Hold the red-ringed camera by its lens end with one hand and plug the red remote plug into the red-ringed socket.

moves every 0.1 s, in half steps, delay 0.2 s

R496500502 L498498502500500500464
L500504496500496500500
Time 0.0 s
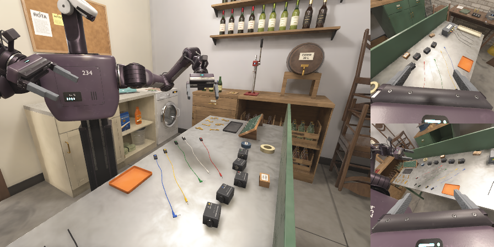C519 R409525389582553520501535406110e303541361 L521540436503561421400500496110e469534533

L504512486500492500500
R498498500 L513526470500484500500
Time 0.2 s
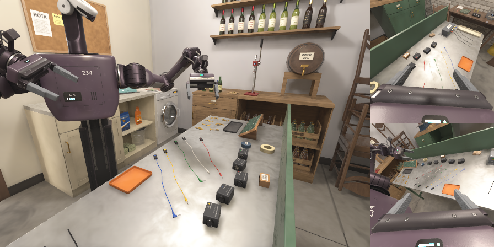C519 R409525389582553520501535406110e303541361 L521540436503561421400500496110e469534533

L523540453502474500500
L528550443502466500500
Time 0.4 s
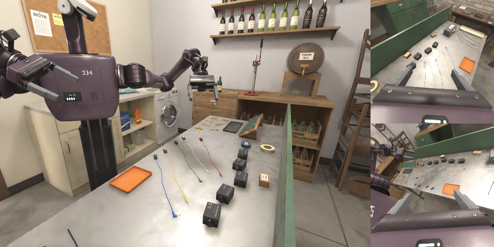C519 R409525389582553520501535406110e303541361 L522542433506561421400500492093e469535533

L528554439500464500500e524516485
L528556439500462500500e533510481
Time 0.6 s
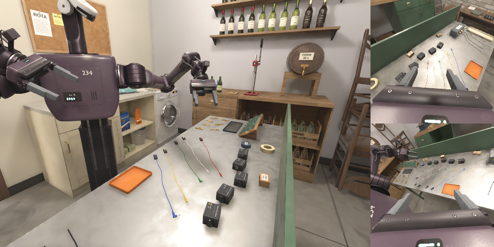C519 R409525389582553520501535406110e303541361 L525547427515562423402500481074e470536532

L530556439500462500500e543498479
L530556439500462500500e555488472
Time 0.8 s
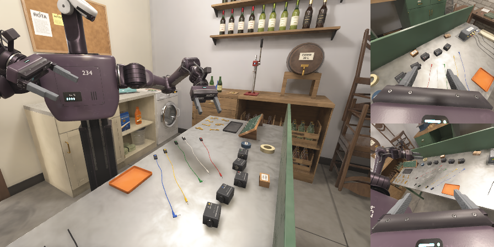C519 R409525389582553520501535406110e303541361 L529554420525562425405499468074e473538530

L528556439502462500500e569480462
L528556439502464500500e577476452
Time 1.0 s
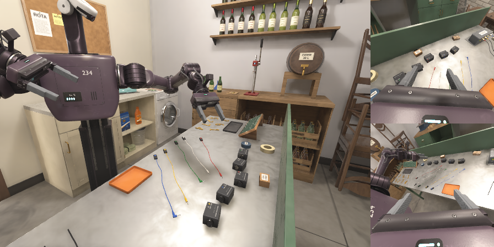C519 R409525389582553520501535406110e303541360 L532560413535562430411499455074e477537528

L530556441500464500500e580470437
L530556443500462500500e584468421
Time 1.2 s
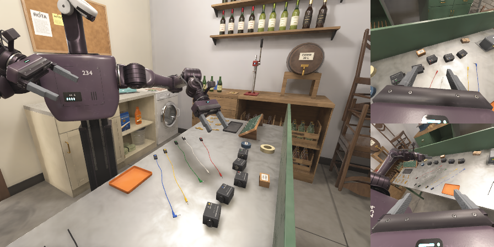C519 R409525389582553520501535406110e303541360 L536567406544563436418499443074e485535524

L528556441502462500500
L528554441502462500500
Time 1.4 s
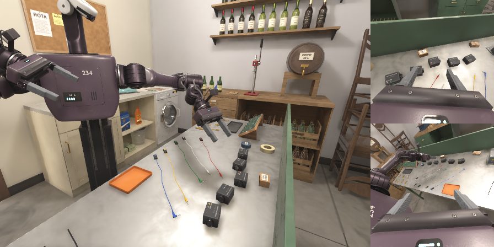C519 R409525389582553520501535406110e303541360 L539573400552563443427499432074e493532517

L526556443502464500500
L522548449502468498500
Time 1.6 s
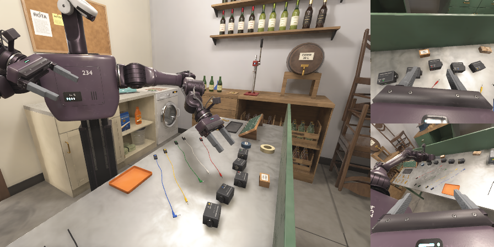C519 R409525389582553520500535406110e303541361 L543580393560564451437499422074e503528507

L517538461500474500500
L509522476500484500500
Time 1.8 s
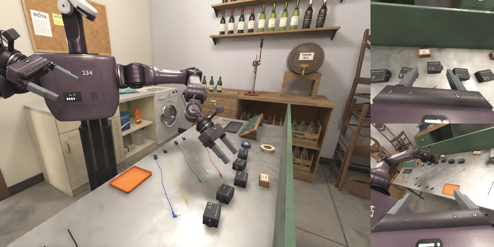C519 R409525389582553520500535406110e303541361 L546586387565564460448500415074e511523493

L504508490500492500500
L500502498500496500500
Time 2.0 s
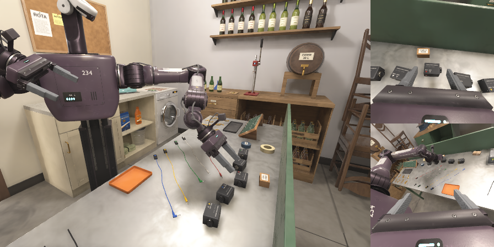C519 R409525389582553520500535406110e303541361 L548590382569564466456500410074e515519480

hold
hold
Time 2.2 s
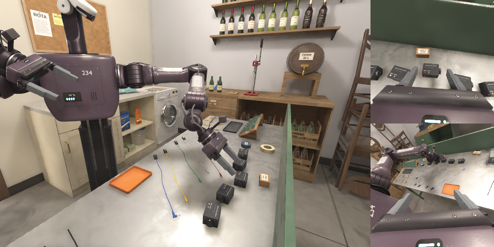C519 R409525389582553520501535406110e303541361 L548591382569564468458500409074e516518476

hold
hold
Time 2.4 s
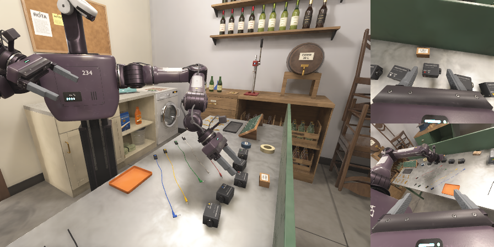C519 R409525389582553520501535406110e303541361 L548591382570564468458500409074e516518475

hold
L496496502
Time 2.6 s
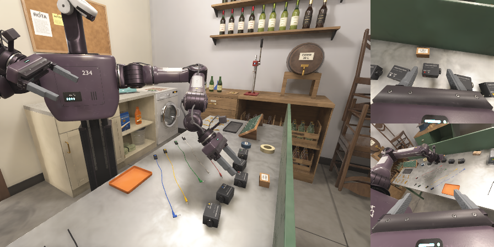C519 R409525389582553520501535406110e303541361 L548591381569564468458500409074e516518475

hold
L496496502
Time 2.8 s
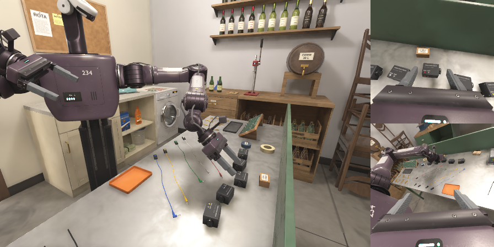C519 R409525389582553520501535406110e303541361 L548591382569564468458500409074e516518475

hold
hold
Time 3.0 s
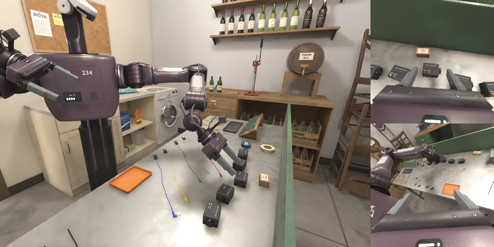C519 R409525389582553520501535406110e303541361 L548591382569564468458500409074e516518475

L502506498
L508518496
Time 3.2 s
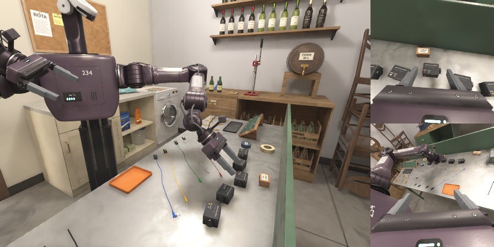C519 R409525389582553520501535406110e303541361 L548591382569564468458500409074e516518475

L514530494
L518536491
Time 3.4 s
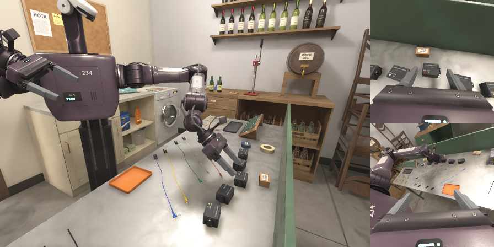C519 R409525389582553520501535406110e303541361 L548592381569564468458500409074e516518475

L516534493
L512526496
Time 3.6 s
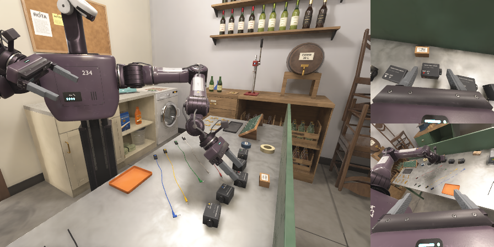C519 R409525389582553520501535406110e303541361 L550596380569565468458500409074e516518473

L508516498
L504508498
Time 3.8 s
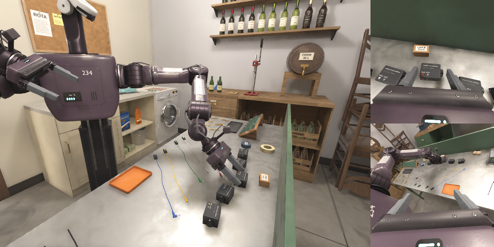C519 R409525389582553520501535406110e303541361 L552600379569564468458500409074e516519471

L500502500
hold
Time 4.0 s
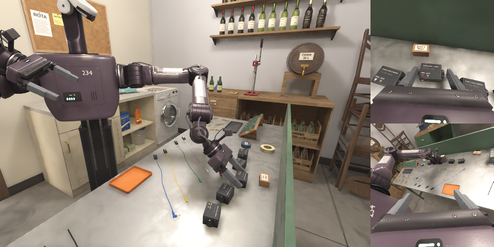C519 R409525389582553520501535406110e303541361 L553601379569564468458500409074e516519470

L498498502
L498498500500500500460
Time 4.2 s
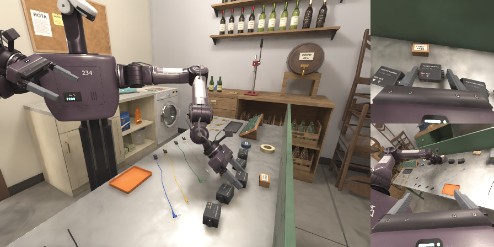C519 R409525389582553520501535406110e303541361 L553602379569564468458500409074e516519470

L498498500500500500460
L498496502500500500460
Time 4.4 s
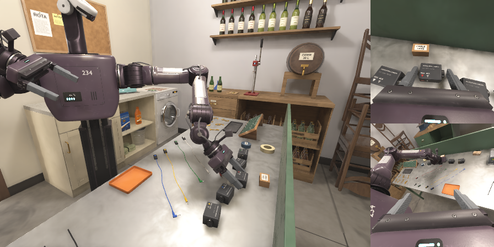C519 R409525389582553520501535406110e303541361 L553602379569564468458500409074e516519470

hold
hold
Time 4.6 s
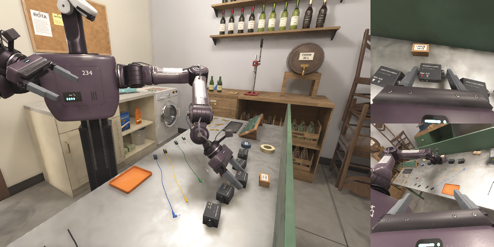C519 R409525389582553520501535406110e303541361 L553602379569565468458500409074e516519470

L498498500500500498460
L498498500500500498490
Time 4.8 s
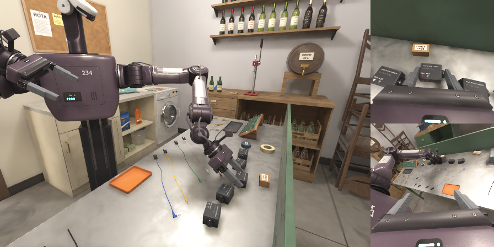C519 R409525389582553520501535406110e303541361 L553602379569565468458500409060e516519470

L498498502500500500490
L498498502500500500490
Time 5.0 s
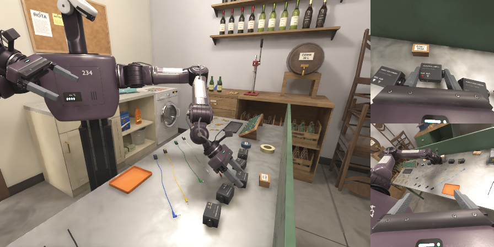C519 R409525389582553520501535406110e303541361 L554602379570564468458500409059e516519470

hold
hold
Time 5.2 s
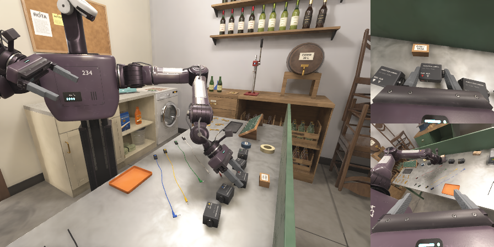C519 R409525389582553520501535406110e303541361 L554602379570564468458500409059e516519470

hold
hold
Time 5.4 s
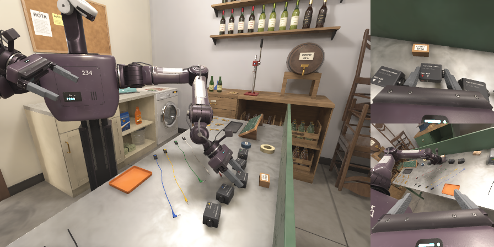C519 R409525389582553520501535406110e303541361 L554602379570564468458500409059e516519470

hold
L496488502
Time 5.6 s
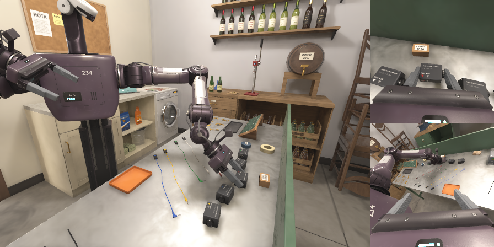C519 R409525389582553520501535406110e303541361 L554602379570564468458500409059e516519470

L494474502500502500500
L492456500500504500500
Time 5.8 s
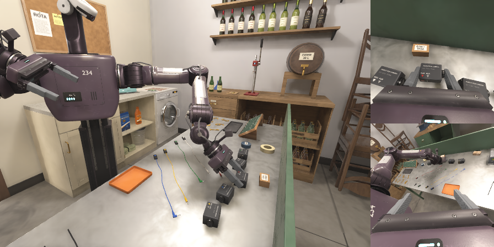C519 R409525389582553520501535406110e303541361 L553602379570564468458500409059e516519470

L486446500500508500500
L476452503498514500500
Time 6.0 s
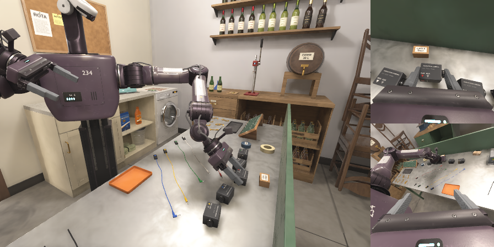C519 R409525389582553520501535406110e303541361 L553598379569564467457500410059e516519471

L464468505500522500500
L454484505500530500500
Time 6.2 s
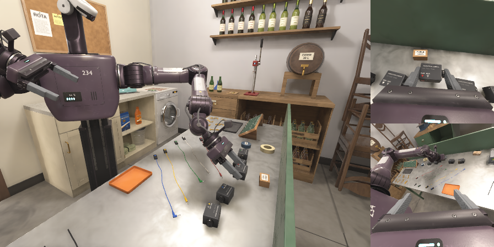C519 R409525389582553520501535406110e303541361 L551593379568564465454500411059e516519474

L446496504500536500500
L444500504500538498500
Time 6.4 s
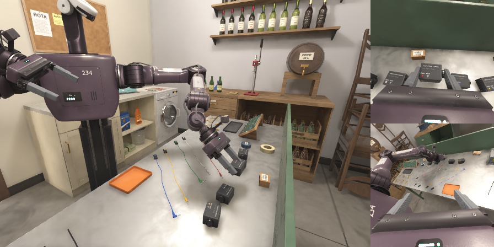C519 R409525389582553520501535406110e303541361 L547590379564565458445500416059e515519480

L442500506498538498500
L442500508498536500500
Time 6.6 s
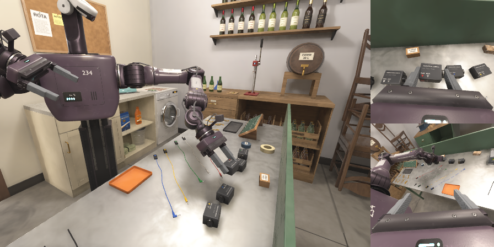C519 R409525389582553520501535406110e303541361 L541590380558565450434500425059e513521487

L442498508500536500500
L442498506500538500500
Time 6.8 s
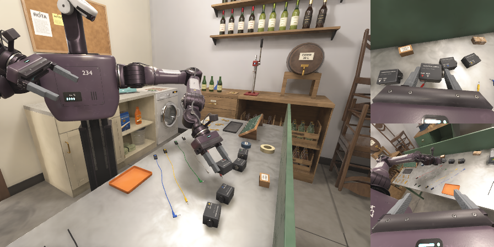C519 R409525389582553520501535406110e303541361 L535590381550564442424500435059e510523494

L442500506500538500500
L442500508500536500500e481506531
